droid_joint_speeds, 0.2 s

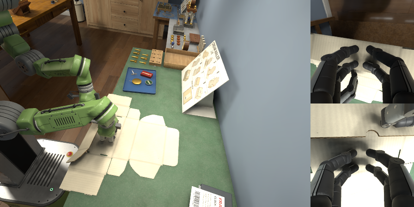R joints -12 13 35 57 67 -132 -25, 542 -15 843, -6 31 -95, 1 95 31, 17, tips 18 -17 148, 18 15 146, -18 14 146, -18 -16 147. L joints -18 -27 62 78 52 -122 -28, 453 34 863, 18 -24 -95, 2 97 -24, 14, tips 19 15 147, 18 -15 147, -18 -16 147, -18 9 143. Torso joints 697. Base. Camera 716 -443 1495, 1 71 -70, 99 10 12

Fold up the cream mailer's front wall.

[0.00, 0.00, 0.00, 0.00, 0.00, 0.00, 0.00, 0.83, 0.002, 0.009, -0.005, 0.000, 0.000, 0.000, 0.000, 0.000, 0.000, 0.000, 0.000, 0.000, 0.00, 0.00, 0.01, 0.00, 0.01, -0.02, 0.01, 0.89, 0.000, 0.000, 0.000, 0.000, 0.000, 0.000, 0.000, 0.000, 0.000, 0.000, 0.017, 0.007, 0.000, 0.000, 0.000, 0.00]
